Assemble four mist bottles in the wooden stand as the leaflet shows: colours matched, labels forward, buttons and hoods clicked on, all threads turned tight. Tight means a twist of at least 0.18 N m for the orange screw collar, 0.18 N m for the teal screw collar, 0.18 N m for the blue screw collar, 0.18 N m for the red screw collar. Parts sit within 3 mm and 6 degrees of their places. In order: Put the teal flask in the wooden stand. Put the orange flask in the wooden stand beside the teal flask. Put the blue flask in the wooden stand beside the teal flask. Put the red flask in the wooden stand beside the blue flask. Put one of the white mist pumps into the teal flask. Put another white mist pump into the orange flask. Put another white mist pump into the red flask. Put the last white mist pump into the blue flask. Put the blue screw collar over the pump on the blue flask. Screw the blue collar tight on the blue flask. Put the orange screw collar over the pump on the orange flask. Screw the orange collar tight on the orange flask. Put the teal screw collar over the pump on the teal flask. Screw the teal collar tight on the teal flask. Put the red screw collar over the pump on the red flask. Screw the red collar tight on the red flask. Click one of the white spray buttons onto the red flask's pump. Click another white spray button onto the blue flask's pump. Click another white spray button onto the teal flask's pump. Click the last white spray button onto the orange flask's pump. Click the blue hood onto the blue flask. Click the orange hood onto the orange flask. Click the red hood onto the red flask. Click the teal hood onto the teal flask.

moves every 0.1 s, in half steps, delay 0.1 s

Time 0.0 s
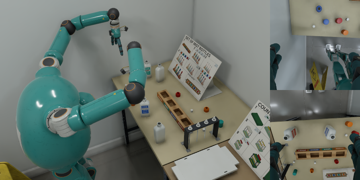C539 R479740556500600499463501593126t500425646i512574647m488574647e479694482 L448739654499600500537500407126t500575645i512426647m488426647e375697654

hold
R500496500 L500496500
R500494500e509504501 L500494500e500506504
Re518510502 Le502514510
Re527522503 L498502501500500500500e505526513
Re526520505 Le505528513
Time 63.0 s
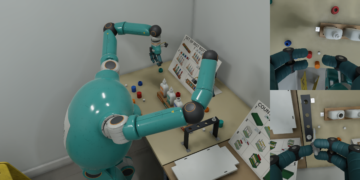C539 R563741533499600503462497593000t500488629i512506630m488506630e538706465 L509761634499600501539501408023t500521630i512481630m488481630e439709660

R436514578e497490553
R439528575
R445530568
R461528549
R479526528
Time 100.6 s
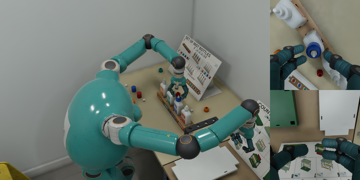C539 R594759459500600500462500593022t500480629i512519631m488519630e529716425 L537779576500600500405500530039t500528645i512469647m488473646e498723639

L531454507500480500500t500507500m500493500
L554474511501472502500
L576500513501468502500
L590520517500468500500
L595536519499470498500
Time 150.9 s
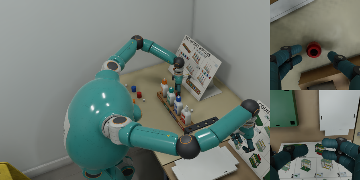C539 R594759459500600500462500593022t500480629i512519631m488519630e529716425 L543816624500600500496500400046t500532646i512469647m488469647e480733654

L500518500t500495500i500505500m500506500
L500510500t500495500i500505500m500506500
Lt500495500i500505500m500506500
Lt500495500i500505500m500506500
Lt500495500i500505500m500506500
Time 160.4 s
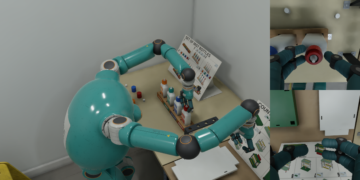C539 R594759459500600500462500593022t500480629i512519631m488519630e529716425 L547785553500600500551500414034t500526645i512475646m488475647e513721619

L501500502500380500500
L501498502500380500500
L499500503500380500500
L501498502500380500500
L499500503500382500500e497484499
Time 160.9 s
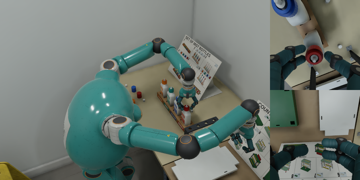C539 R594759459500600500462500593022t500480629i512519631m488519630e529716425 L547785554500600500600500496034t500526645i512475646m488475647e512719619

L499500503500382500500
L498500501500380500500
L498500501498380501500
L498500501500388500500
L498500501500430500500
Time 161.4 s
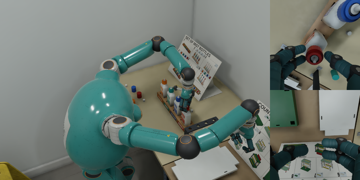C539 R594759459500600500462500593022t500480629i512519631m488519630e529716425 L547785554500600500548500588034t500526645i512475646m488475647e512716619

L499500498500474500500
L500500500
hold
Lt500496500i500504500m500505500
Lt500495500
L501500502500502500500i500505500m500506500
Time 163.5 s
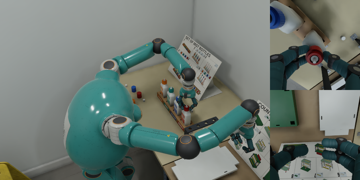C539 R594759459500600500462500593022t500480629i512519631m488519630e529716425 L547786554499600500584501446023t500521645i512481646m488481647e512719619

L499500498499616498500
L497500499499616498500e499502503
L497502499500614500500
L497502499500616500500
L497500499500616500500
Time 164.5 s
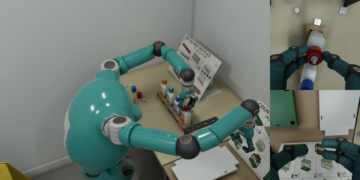C539 R594759459500600500462500593022t500480629i512519631m488519630e529716425 L546786553500600500405500470023t500521645i512481646m488481647e513725620

L499502503500608500500
L499502503500568500500
hold
hold
hold
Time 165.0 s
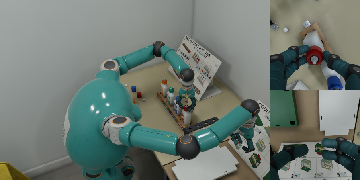C539 R594759459500600500462500593022t500480629i512519631m488519630e529716425 L546786554500600500402500520023t500521645i512481646m488481647e513725620

Lt500492498i500506499m500507498
L500500500501496502500t500499500i500501500m500501500
L500500500500482500500t500502500i500498500m500499500
L499502498500462500500t500503500i500497500m500497500
L499502498500426500500t500503500i500496500m500497500
L502500499500396500500i500497500
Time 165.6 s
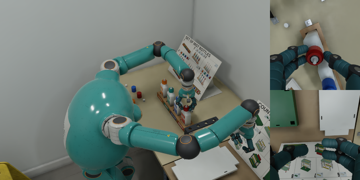C539 R594759459500600500462500593022t500480629i512519631m488519630e529716425 L546786553500600500401500489029t500525645i512478646m488478647e513725620

L502498499500384500500e499488498
L502500499500382500500i500498500m500498500
L502500499499380498500
L502500499499380498500
L502498499500380500500e499488498
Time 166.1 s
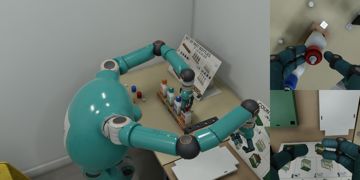C539 R594759459500600500462500593022t500480629i512519631m488519630e529716425 L547786553500600500464500407033t500526646i512476646m488475647e513723620

L502498499500380500500
L503500501500382500500t500501500
L503500501498380501500
L503500501500380500500e498488501
L501500502500380500500i500499500
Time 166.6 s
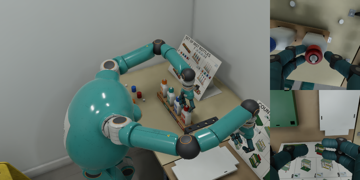C539 R594759459500600500462500593022t500480629i512519631m488519630e529716425 L547786553500600500568500427034t500526646i512475647m488475647e513721619

L501500502500380500500
L499498503500382500500
L499498503500380500500e497484499
L498500501500380500500
L499500503500380500500
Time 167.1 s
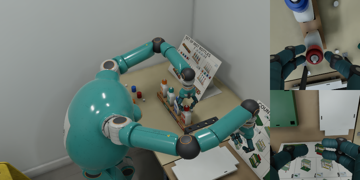C539 R594759459500600500462500593022t500480629i512519631m488519630e529716425 L547786554500600500596500529034t500526646i512475647m488475647e512717619

L499500503500380500500
L498500501500382500500
L497500499500390500500
L500500500500430500500e499488496
L500500500500474500500
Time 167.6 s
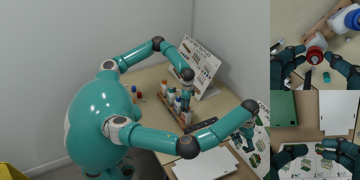C539 R594759459500600500462500593022t500480629i512519631m488519630e529716425 L547786554500600500531500595034t500526646i512475647m488475647e512715619

hold
hold
Lt500496500i500504500m500505500
Lt500495500i500505500m500506500
L501500502500502500500t500495500m500506500
L501500502500504500500t500498500i500505500m500503500
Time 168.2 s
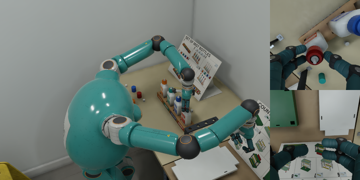C539 R594759459500600500462500593022t500480629i512519631m488519630e529716425 L547786554500600500529500596028t500523646i512478647m488478647e511714619

L500500500500508500500t500500499i500505500m500501499
L500500500500516500500i500502500
L500500500500536500500t500487495i500507497m500511496
L502500499500560500500t500475490i500515494m500519493
L502500499500586500500i500516494
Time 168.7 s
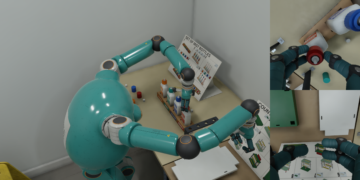C539 R594759459500600500462500593022t500480629i512519631m488519630e529716425 L547786554500600500549500587025t500522645i512481646m488480646e512716619

L502500499500604500500m500519493
L502500499500614500500
L501500497500616500500t500477491i500517494m500520493e502506499
L501500497500616500500t500474488i500519492m500523491
L501500497500616500500t500472486i500521491m500525490
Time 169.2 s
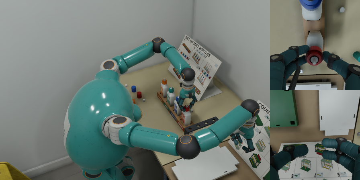C539 R594759459500600500462500593022t500480629i512519631m488519630e529716425 L547786554500600500600500507023t500521645i512482646m488480646e512719619

L499500498500614500500t500470485i500522490m500526489
L499500498500614500500
L499500496500616500500e500502500
L499500496500616500500
L497500499500616500500
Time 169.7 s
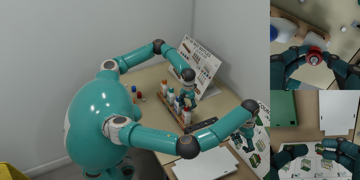C539 R594759459500600500462500593022t500480629i512519631m488519630e529716425 L547786553499600500554500416022t500520645i512482646m488480646e513721619

L497500499500616500500
L497500499499616498500
L497500499500614500500
L496500501500614500500
L498500501500616500500e499502503
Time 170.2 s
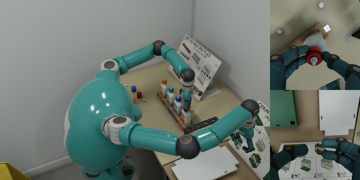C539 R594759459500600500462500593022t500480629i512519631m488519630e529716425 L547786553500600500461500408022t500520645i512482646m488480646e513723620

L498500501500616500500
L498500501500616500500
L498502501500616500500t500473488i500520492m500525491
L498500501500608500500t500479491i500515494m500520493
L498500501500568500500t500477490i500517494m500522492
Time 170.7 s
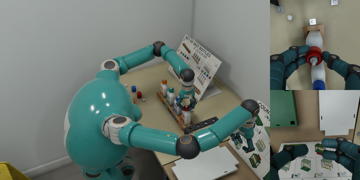C539 R594759459500600500462500593022t500480629i512519631m488519630e529716425 L546786553500600500400500500022t500520645i512483646m488479647e513726620

L501502502500526500500t500474487i500519492m500525490
Lt500471485i500523490m500526489
Lm500525489
L499500498501504502500t500471486
L500500500501524502500
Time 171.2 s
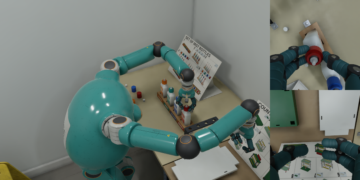C539 R594759459500600500462500593022t500480629i512519631m488519630e529716425 L546786554500600500402500519022t500520644i512481646m488481647e513726621

L498500501500540500500
L497500499500530500500
hold
hold
L499500496498506501500t500478490i500519493m500518493
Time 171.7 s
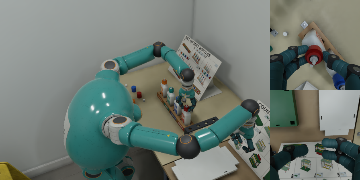C539 R594759459500600500462500593022t500480629i512519631m488519630e529716425 L546786554500600501407500537022t500520644i512480646m488481646e513726621

Lt500492497i500507498m500506498
L497496499t500501500i500499500m500499500
L497490497t500502500i500498500m500498500
L499472496t500503500i500498500m500497500
L499456496500500500500t500504500i500497500m500497500e499468496
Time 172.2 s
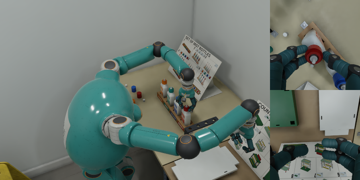C539 R594760459500600500462500593022t500480629i512519631m488519630e529716425 L546785554500600500408500539028t500523645i512478646m488478647e512725621

L500450500500488500500t500513500i500488500m500487499
L503456501500470500500t500515501i500485501m500484500
L508468499500446500500i500488500m500487500
L514480497500426500500i500493500
L518492497500416500500
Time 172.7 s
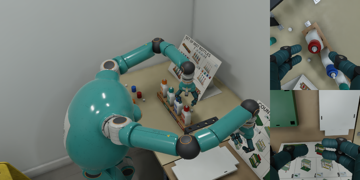C539 R594759459500600500462500593022t500480629i512519631m488519630e529716425 L547774553500600500401500510056t500537646i512464647m488464647e512718619

L522500496502414499500
L526506494502414499500
L529510493501414497500
L531514492499414498500e510498477
L533518491499414498500e511500474
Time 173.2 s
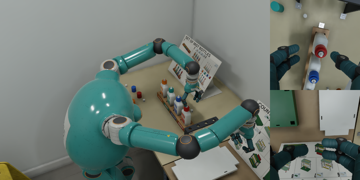C539 R594759459500600500462500593022t500480629i512519631m488519630e529716425 L553775552501600501419501442059t500539646i512462647m488463647e514718615

L536520493501414497500e511500472
L534522493502414499500
L536520493502414499500
L534522493502414499500
L531522492502414499500
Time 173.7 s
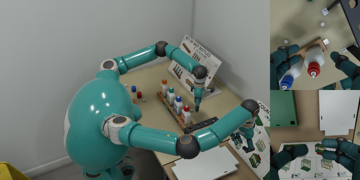C539 R594759459500600500462500593022t500480629i512519631m488519630e529716426 L562780550500600503486503401059t500539646i512462647m488462647e517719608

L529524493502414499500
L528526494502414499500
L524528495502414499500
L520530497502414499500
L516532496500414500500
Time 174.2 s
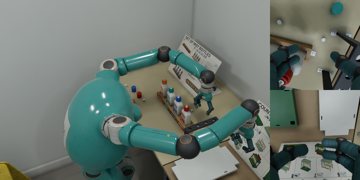C539 R594759459500600500462500593022t500480629i512519631m488519630e529716426 L570787548497600504562505422059t500539646i512462647m488462647e520723600

L514532497500414500500
L512534498501414502500
L510536498501414502500
L508536499500414500500
L506538500500414500500
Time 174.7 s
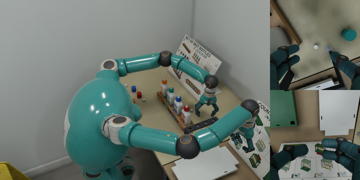C539 R594759459500600500462500593022t500480629i512519631m488519630e529716426 L574797547494600500600506499059t500539646i512462647m488462647e521729595

L506538500500416500500
L504532500500430500500
L500524500498446501500e501504504
L500522500498452501500
L500518500500456500500
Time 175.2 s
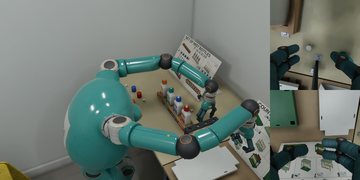C539 R594760459500600500462500593022t500480629i512519631m488519630e529716425 L575805547494600496580507560059t500539646i512462647m488462647e521732596

L500512500500474500500
L501504502500492500500
hold
L500500500
L499502498
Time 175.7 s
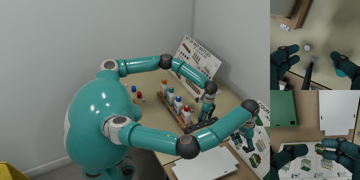C539 R594759459500600500462500593022t500480629i512519631m488519630e529716425 L575808547495600495569507572059t500539646i512462647m488462647e521732596

L502516495
L503532492
L503538490
L502534493
L501528497
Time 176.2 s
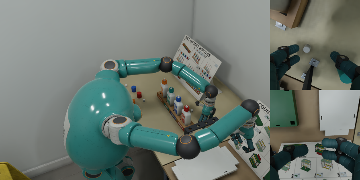C539 R594759459500600500462500593022t500480629i512519631m488519630e529716425 L575815546495600495569507572059t500539646i512462647m488462647e522737593

L500524500
L500522500
L500520500
L500512500
hold
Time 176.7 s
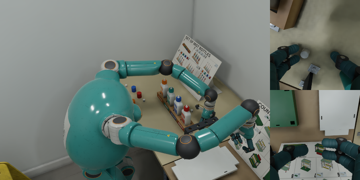C539 R594759459500600500462500593022t500480629i512519631m488519630e529716425 L576820546495600495569507572059t500538646i512462647m488462647e521740592

Lt500501500
hold
Lt500496500i500504500m500504500
Lt500488500i500512500m500512500
Li500512500m500512500
Lt500488500i500512500m500512500
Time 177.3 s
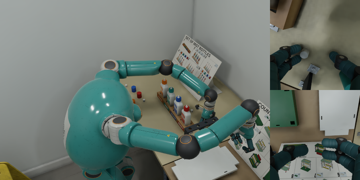C539 R594759459500600500462500593022t500480629i512519631m488519630e529716425 L576820546496600496569506572044t500531646i512470647m488471647e521740592

Lt500488500i500512500m500512500
Lt500488500i500512500m500512500
Lt500488500i500512500m500513500
Lt500498499i500502499m500502499
Lt500494498i500505498m500505498
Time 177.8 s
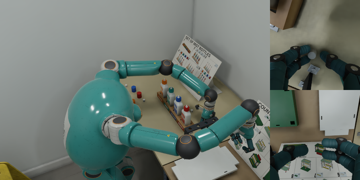C539 R594759459500600500462500593022t500480629i512519631m488519630e529716425 L576820546495600496569506572014t500517646i512485647m488485647e521740592

Lt500491496i500507497m500507497
Lt500489497i500509498m500509498
hold
L500500500
Li500507498
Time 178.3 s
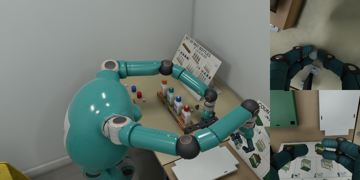C539 R594759459500600500462500593022t500480629i512519631m488519630e529716425 L575820546495600495569507572005t500512644i512488646m488490646e521740592

Lt500493497m500505498
L500502500
hold
hold
hold
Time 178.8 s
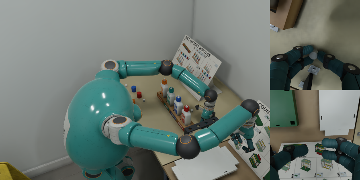C539 R594759459500600500462500593022t500480629i512519631m488519630e529716425 L575820546495600495569507572005t500512644i512489646m488490645e521740592

hold
L500486500
L500470500
L500462500
L500468500
L500482500
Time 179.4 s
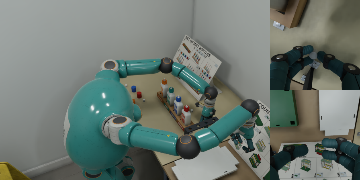C539 R594759459500600500462500593022t500480629i512519631m488519630e529716425 L575814546495600495569507572005t500512644i512489646m488490645e522737593

hold
L500500500
hold
L500496500498498501500
L500480500498494501500
L498460501500490500500
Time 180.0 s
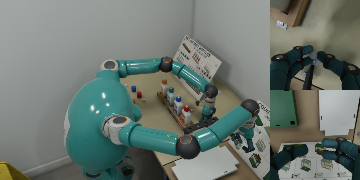C539 R594759459500600500462500593022t500480629i512519631m488519630e529716425 L575811546495600494568508573005t500512644i512489646m488490645e521735594

L493434503500484500500
L485418506501480502500
L475412508501478502500
L465414509500476500500
L456416513500476500500
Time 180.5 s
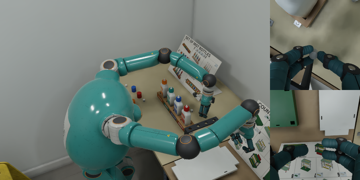C539 R594759459500600500462500593022t500480629i512519631m488519630e529716425 L570790547496600494553507584005t500512644i512489646m488490645e519721602

L446422517501476502500
L437430520501478502500
L433438522499478503500
L435448521498478501500
L441458519501480502500
